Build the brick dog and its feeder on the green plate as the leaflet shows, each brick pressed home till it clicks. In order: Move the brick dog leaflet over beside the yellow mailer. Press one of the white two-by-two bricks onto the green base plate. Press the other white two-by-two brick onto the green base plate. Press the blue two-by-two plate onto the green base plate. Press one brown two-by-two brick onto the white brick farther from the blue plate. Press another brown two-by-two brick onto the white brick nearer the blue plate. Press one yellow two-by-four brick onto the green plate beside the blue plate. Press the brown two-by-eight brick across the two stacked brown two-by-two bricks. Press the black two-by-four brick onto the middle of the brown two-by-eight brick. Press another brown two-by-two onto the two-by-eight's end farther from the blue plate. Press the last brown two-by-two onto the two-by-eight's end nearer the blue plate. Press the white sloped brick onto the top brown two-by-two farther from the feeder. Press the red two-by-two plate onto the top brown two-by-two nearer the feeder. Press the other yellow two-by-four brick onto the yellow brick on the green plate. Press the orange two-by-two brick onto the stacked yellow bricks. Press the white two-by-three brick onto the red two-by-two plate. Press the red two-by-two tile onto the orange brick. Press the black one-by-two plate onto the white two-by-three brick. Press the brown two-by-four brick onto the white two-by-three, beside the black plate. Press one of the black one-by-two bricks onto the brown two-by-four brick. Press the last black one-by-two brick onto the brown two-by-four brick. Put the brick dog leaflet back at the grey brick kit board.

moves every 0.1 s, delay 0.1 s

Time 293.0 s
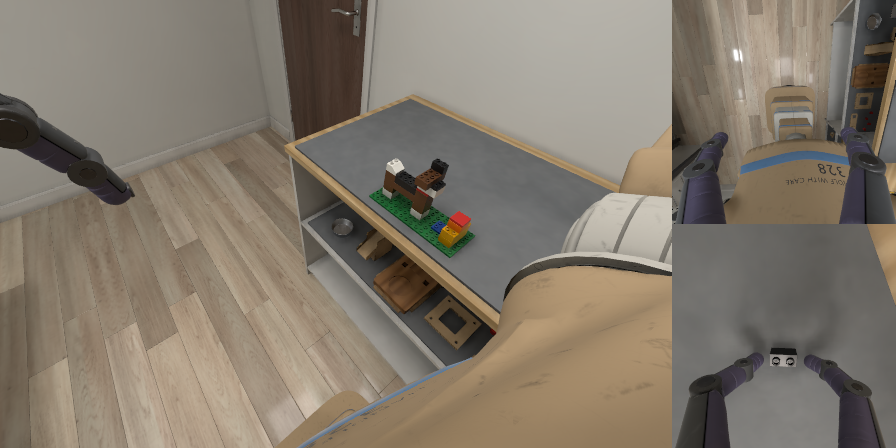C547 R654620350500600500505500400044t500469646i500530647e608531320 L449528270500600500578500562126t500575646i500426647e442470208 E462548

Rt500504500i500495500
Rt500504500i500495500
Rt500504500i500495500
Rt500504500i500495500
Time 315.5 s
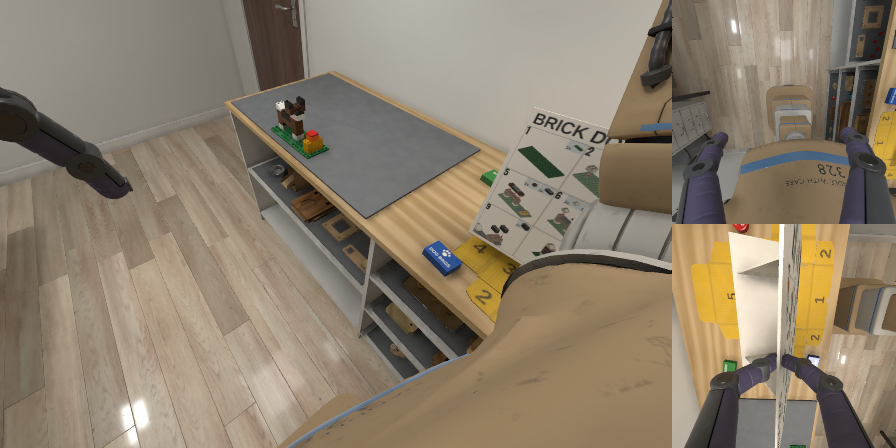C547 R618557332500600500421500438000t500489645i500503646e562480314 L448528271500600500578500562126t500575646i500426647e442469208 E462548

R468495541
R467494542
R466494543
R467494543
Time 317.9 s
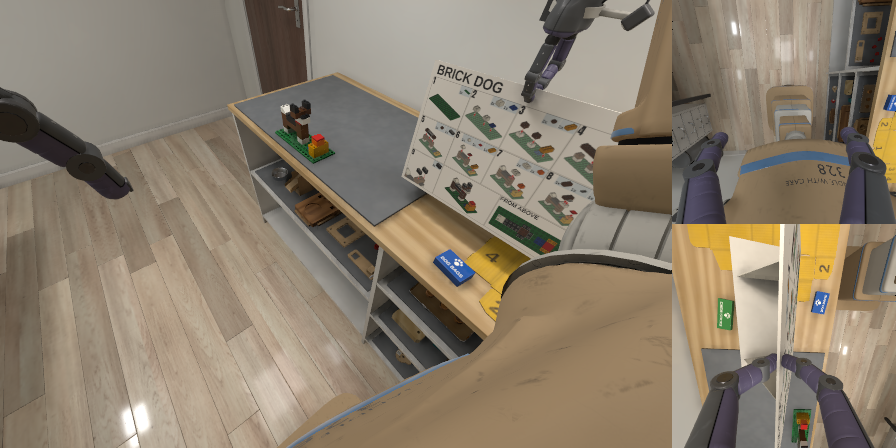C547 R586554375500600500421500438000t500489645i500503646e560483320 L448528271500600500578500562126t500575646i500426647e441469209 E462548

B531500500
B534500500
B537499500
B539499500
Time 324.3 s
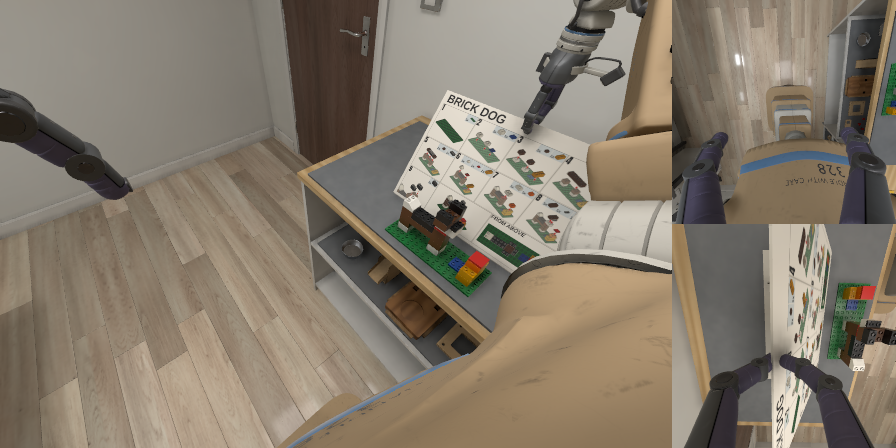C548 R603577387499600499422499437000t500486646i500502645e578503331 L449528270500600500578500562126t500575646i500426647e442469207 E462548

Ri500479488
hold
hold
Rt500509497i500489495
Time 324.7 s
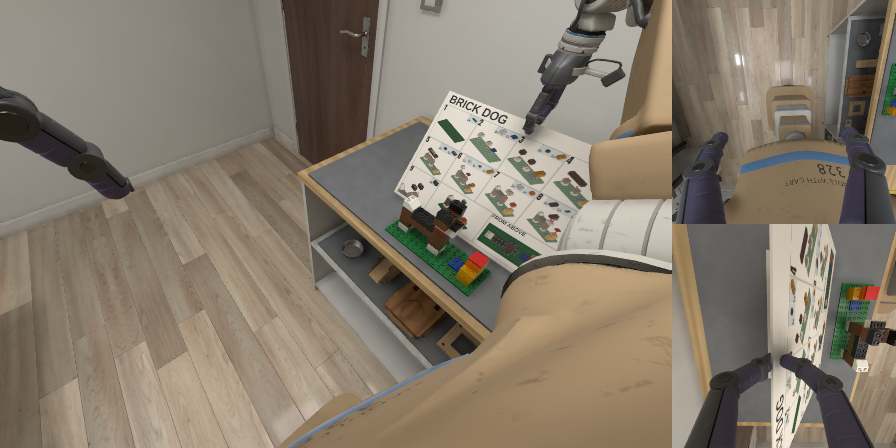C547 R604578389499600499422499437000t500486646i500502645e581506332 L449528271500600500578500562126t500575646i500426647e443469208 E462548

Rt500499500i500500501
R502501499t500498500i500502500
R502500499t500496500i500504500
Rt500490499i500515500
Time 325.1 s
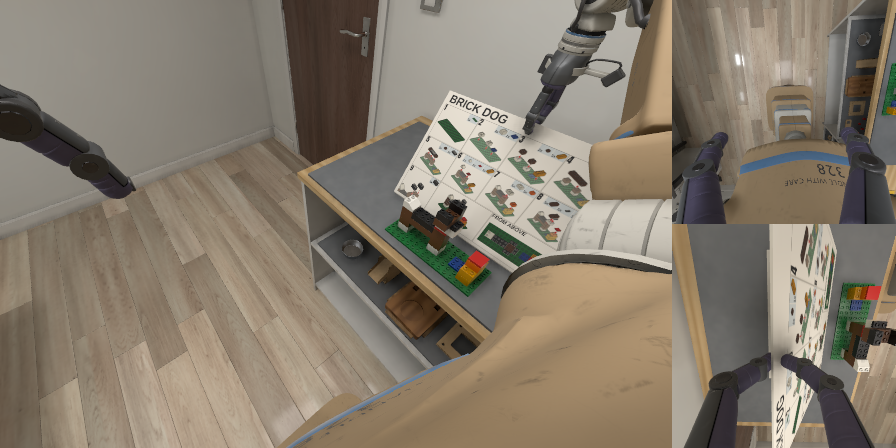C547 R605578389499600500422499437003t500484647i500504646e580506332 L449528271500600500578500562126t500575646i500426647e443469208 E462548

R500496498t500479499i500531500
R499491497t500478500i500540499
R499484496t500487500i500527500
R498474493i500510500
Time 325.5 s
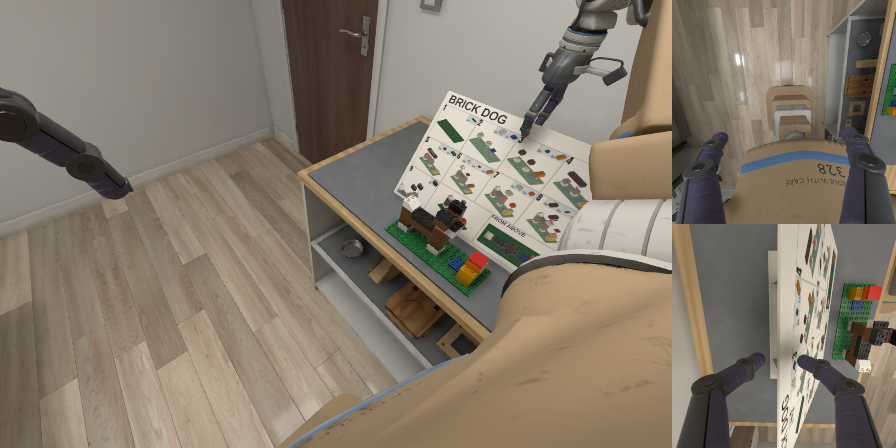C548 R605576388500600500422500438056t500463646i500536646e580504331 L449528270500600500578500562126t500575646i500426647e442469207 E462548

R496465489i500498501
R492462482
R489463475
R487470472
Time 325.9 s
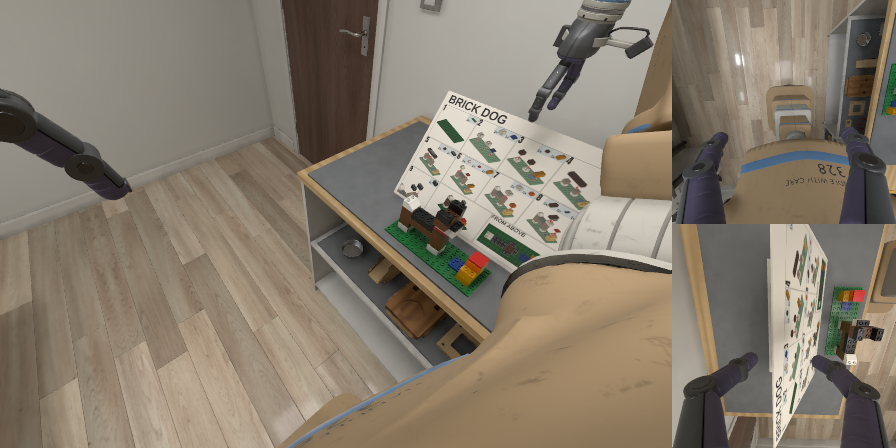C548 R603564385500600500422500438061t500461646i500539646e578497326 L448528270500600500578500562126t500575646i500426647e442469207 E462548

R487477471
R490486477
R494492484
R497496491
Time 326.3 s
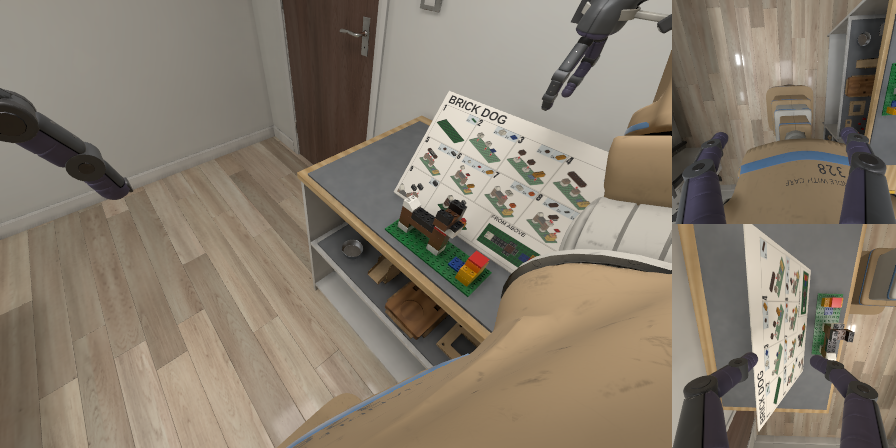C547 R598554374500600501422500438060t500461646i500538647e570486320 L449528270500600500578500562126t500575646i500426647e443469207 E462548

hold
R499499498500500500500
hold
hold
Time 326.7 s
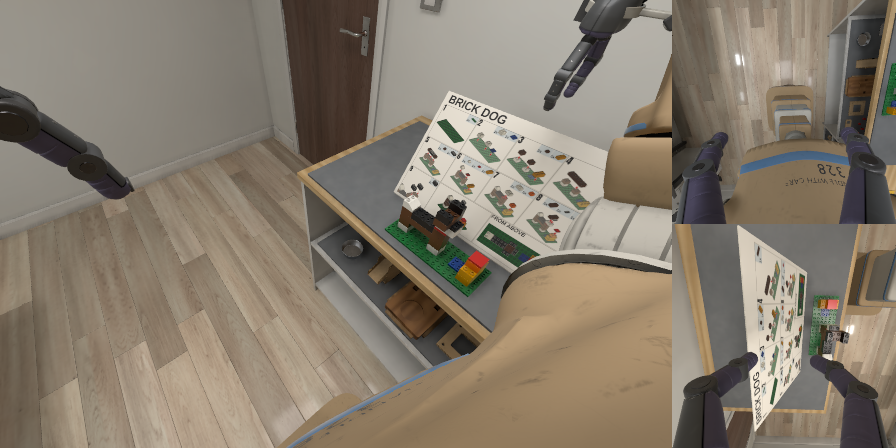C547 R598554372500600500422500438060t500461646i500538647e568484318 L449528271500600500578500562126t500575646i500426647e442469207 E462548

R500498498
hold
hold
hold
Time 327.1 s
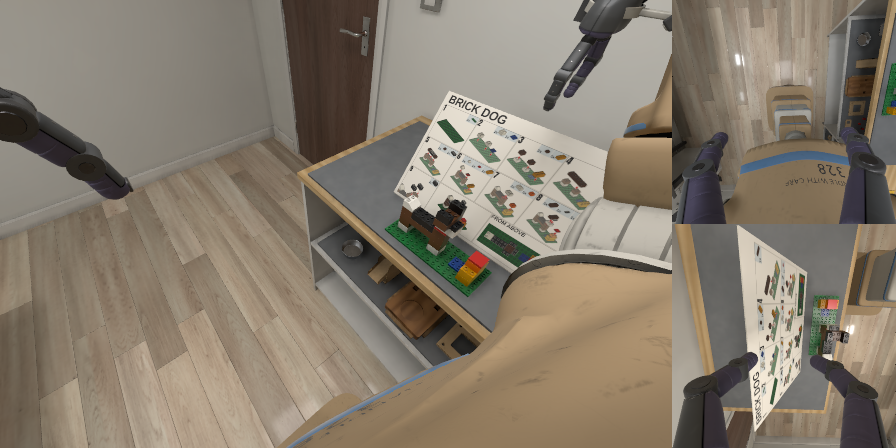C547 R598554372500600500422500438060t500461646i500538647e568484318 L449528270500600500578500562126t500575646i500426647e442469207 E462548

hold
hold
hold
hold
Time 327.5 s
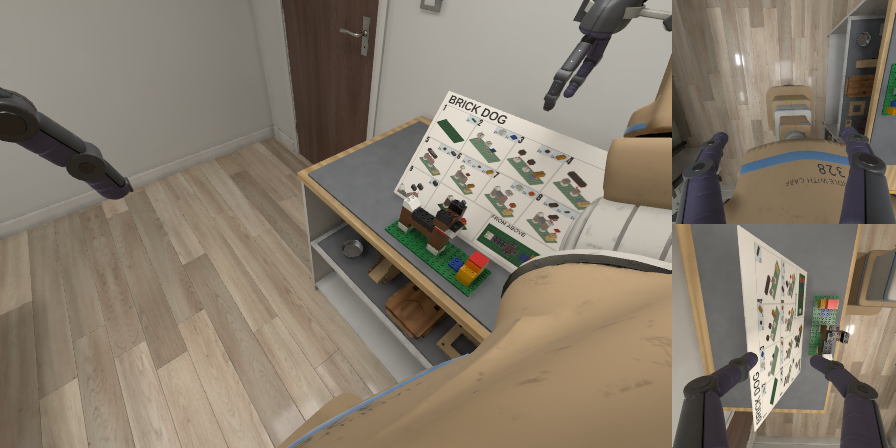C547 R598554372500600500422500438060t500461646i500538647e568484318 L449528270500600500578500562126t500575646i500426647e442469207 E462548

done
